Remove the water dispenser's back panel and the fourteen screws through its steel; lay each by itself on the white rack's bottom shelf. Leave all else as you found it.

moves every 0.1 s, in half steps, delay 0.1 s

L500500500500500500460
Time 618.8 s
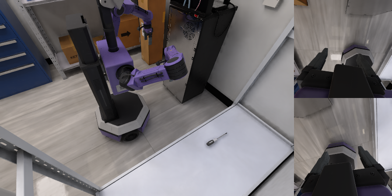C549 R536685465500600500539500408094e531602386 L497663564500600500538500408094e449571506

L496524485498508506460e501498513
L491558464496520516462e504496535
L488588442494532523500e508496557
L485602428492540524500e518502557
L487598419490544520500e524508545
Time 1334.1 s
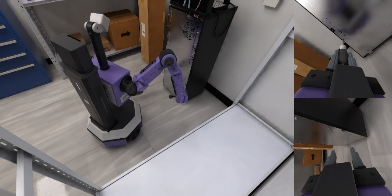C549 R570723465523550583539574445047e526618430 L504766560586500551526586457029e389719541

hold
L505498504460500476500
L506498505421500453500e502502497
L506498505387500434500e502504497
L506498505376500426500e501504496
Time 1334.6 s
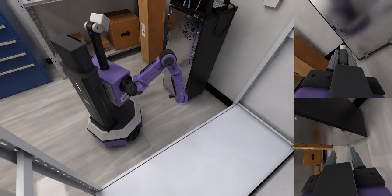C549 R570723465523550583539574445047e526618430 L504766560586500551536570439029e388719541

L506498505370500424500e501502496
L506498505368500423500e502502497
L506496505367500421500e501502498
L506498505367500421500e501502498
L506496505367500421500e501502498
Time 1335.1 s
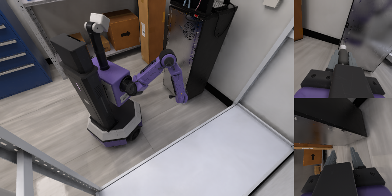C549 R570723465523550583539574445047e526618430 L504767560586500551550477416029e388720540

L506496505368500423500e502502497
L506498505368500423500e502502497
L506498505367500421500e502502497
L506498505367500421500e502502497
L506496505367500421500e502502497
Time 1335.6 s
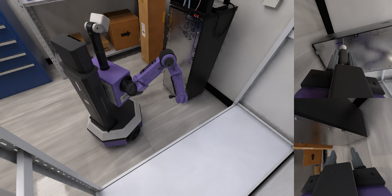C549 R570723465523550583539574445047e526618430 L504767560586500551516405474029e387720540

L506498505368500423500e502500497
L506498505368500423500e502500497
L506498505368500423500e504500498
L506498505367500421500e504500498
L506498505367500421500e504500498
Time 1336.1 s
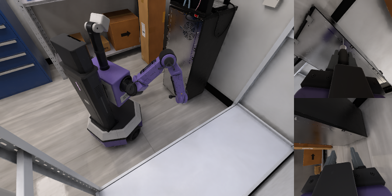C549 R570723465523550583539574445047e526618430 L504767560586500551467424556029e387721539

L506498505367500421500e502500497
L506498505367500421500e502500497
L506498505367502421500e502500497
L506498505367502421500e501500498
L505496504375502427500e501500498
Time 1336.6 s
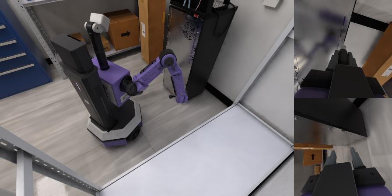C549 R570723465523550583539574445047e526618430 L504767560586499551450518585029e387721539

L502496501415500451500
L497496498462500478500
L497498498502500501500
L498498499528500515500
L498498499560500533500
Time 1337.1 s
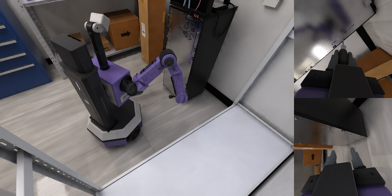C549 R570723465523550583539574445047e527618430 L504766560586500551459559569029e386721539

L500500500587500550500e499500502
L500500500609500561500
L500498500617500567500
L500498500620500569500e499498502
L500498500620500569500
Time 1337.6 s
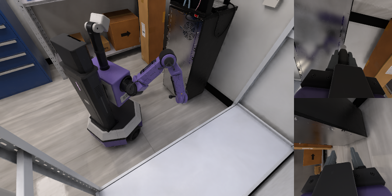C549 R570723465523550583539574445047e526618430 L504766560586500551449491586029e386721539

L500500500620500569500e498500499
L500500500620500569500
L500498500620500569500e500500500
L500498500622500570500
L500498500622500570500e500500500
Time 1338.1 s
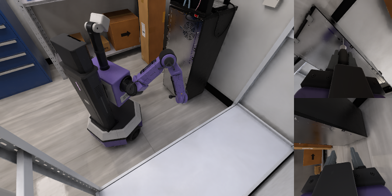C549 R570723465523550583539574445047e526618430 L504766560586500551474414543029e386721540

L500498500622500570500
L500500500620500569500
L502498501620500569500e502498501
L502498501620500569500
L500498500622500570500
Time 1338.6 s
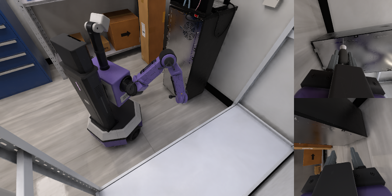C549 R570723465523550583539574445047e526618430 L504766560586500551522409464029e387720540

L500498500622500570500e502500501
L500500500622500570500
L500500500620500569500
L500500500620500569500e503500500
L500498500620500569500
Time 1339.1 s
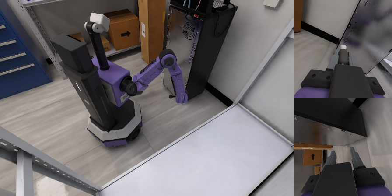C549 R570723465523550583539574445047e526618430 L504766560586501551550482415029e387719541

L500498500622500570500
L500498500622500570500e502498501
L502498501617500567500
L503498502596500555500
L506500505570500540500
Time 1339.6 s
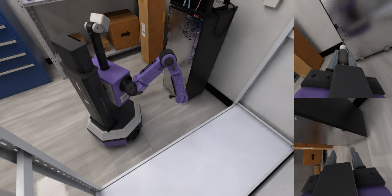C549 R570723465523550583539574445047e526618430 L504766560586500551537569438029e387719541

L505498504541500522500
hold
L503498502
hold
hold
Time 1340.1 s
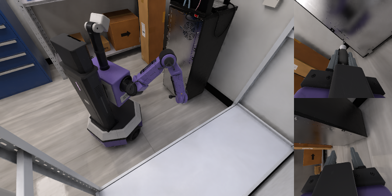C549 R570723465523550583539574445047e526618430 L504766560586500551526587457029e388718541

L505498504466500478500e499504494
L506498505432500458500
L506498505402500442500
L506496505389500435500e500504497
L506496505386500433500e498504496
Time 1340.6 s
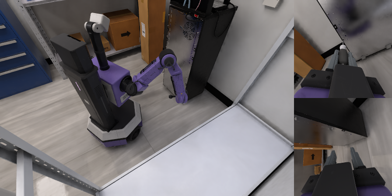C549 R570723465523550583539574445047e526618430 L504767560586500551541560432029e388719541

L506498505384500431500e498504496
L506498505384500431500e501502496
L506496505384500431500e501500498
L506496505384500431500e501500498
L506496505389500435500e501500498
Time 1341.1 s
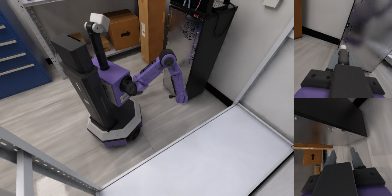C549 R570723465523550583539574445047e526618430 L504767560586500551550475417030e387720540

L506498505419500452500
L506498505452500471500
hold
hold
hold
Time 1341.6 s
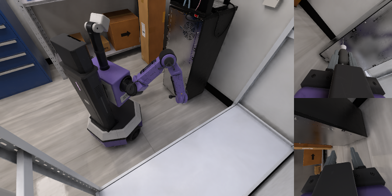C549 R570723465523550583539574445047e526618430 L504767560586500551537432437029e387720540

hold
L499496502
L491496496
L472498485
L454500474506500502500
L460500476538500522500e463502503
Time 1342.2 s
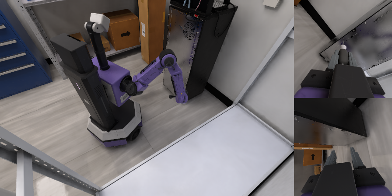C549 R570723465523550583539574445047e526618430 L503766560586500551537431438029e386720541

L477500488577500543500e477502501
R499500502 L492498497606500562500e493502500
L500500500614500565500
R500500500 L502498501585500549500
L503500500551500529500
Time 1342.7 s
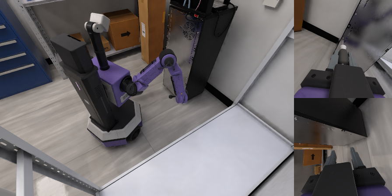C549 R570723465523550583539574445047e526618430 L498766557586500551550480416029e381720541

hold
hold
hold
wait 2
R500506500e500506500 L500506500e497510498
R500520500e500520500 L500520500e497522498
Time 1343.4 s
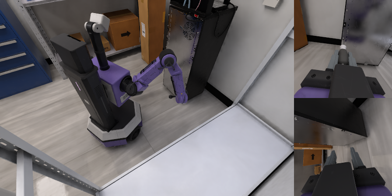C549 R570723465523550583539574445047e526618430 L498766557586500551551505414029e382720541

R500538500e501538498 L500538500e498538499
R500554500e504552498 L500554500e501550498
R500566500e507562497 L500564500e504558498
R500568500e506564499 L500566500e502560497
R500564500e503562500 L500564500e501560498
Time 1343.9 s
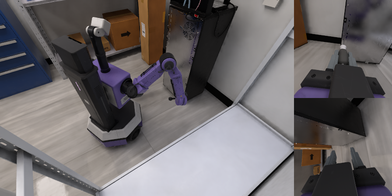C549 R570731465523550583539574445047e527625429 L498774557586500551551505414029e382727541

R500560500e500560500 L500562500e500560500
R500560500e500560500 L499560502e500560500
R500560500e500560500 L499560502e500560500
R500558500e500558500 L499556502e497558500
R500556500e497556500 L500554500e497556500
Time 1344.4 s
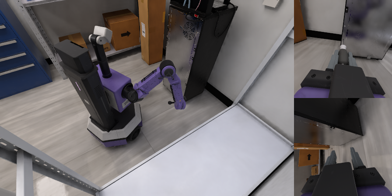C549 R570742465523550583539574445047e528638429 L498785557586500551551505414029e383739540

R500554500e497554500 L500552500e497556500
R500546500e492548501 L500546500e495554504
R498532499e490536503 L500534500e495542504
Re492520501
R500506500
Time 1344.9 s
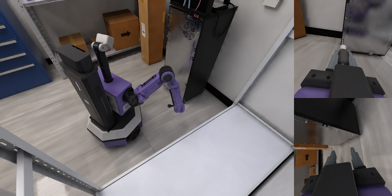C549 R570754465523551583539574445047e527648429 L498797557586500551551505414029e382750541

hold
hold
hold
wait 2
L506504502498500503500e497506493
L511508505497500508500e494514484
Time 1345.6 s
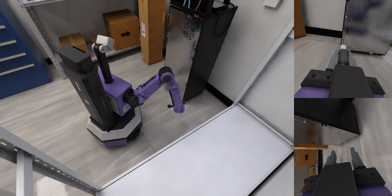C549 R570754465523550583539574445047e526649429 L498798557586500551551505414029e382751541

L513510507496500509500e494516481
L508508506e495512486
L503504502498500503500e496508492
L502502501
hold
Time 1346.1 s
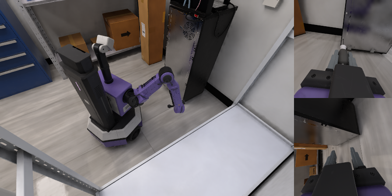C549 R570755465523550583539574445047e527649429 L500799558586505551551505414029e381754538

hold
hold
L513500507
L524500515
L527498517
L524498515
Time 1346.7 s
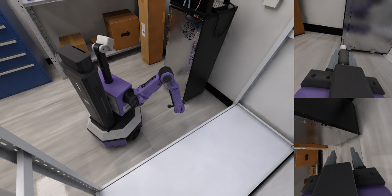C549 R570754465523550583539574445047e526649429 L502799559586505551551505414029e382754538

L516498509
L513500507
L508500503
L505500504
hold
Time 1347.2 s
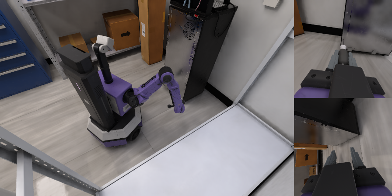C549 R570754465523550583539574445047e526649429 L505799561586505551551505414029e386753538

hold
hold
L503500502
L506500505494500495500
L508498503462498478500
L508498503430496460500e504504495
